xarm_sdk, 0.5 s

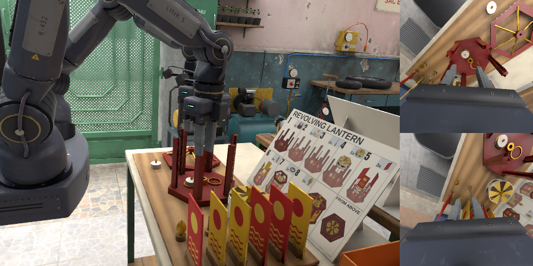R 429 -281 999, -1 0 -100, 86 51 0, 26. L 474 -59 985, 0 -1 -100, 71 71 0, 48. Base. Camera 181 -894 1251, 34 89 -31, 94 -34 7
right.set_servo_cartesian([428.6, -280.7, 999.4, -179.8, -0.3, 120.8])
right.set_gripper_position(204)
left.set_servo_cartesian([473.8, -59.5, 985.3, -179.7, 0.2, 135.0])
left.set_gripper_position(368)
base.move(0.0, 0.0, 0.0)

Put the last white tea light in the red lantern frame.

right.set_servo_cartesian([455.4, -294.1, 938.5, -179.7, 0.1, 93.6])
left.set_servo_cartesian([448.6, 9.2, 993.6, -179.7, 0.0, 94.6])
left.set_gripper_position(414)
base.move(0.2, 0.0, 0.0)
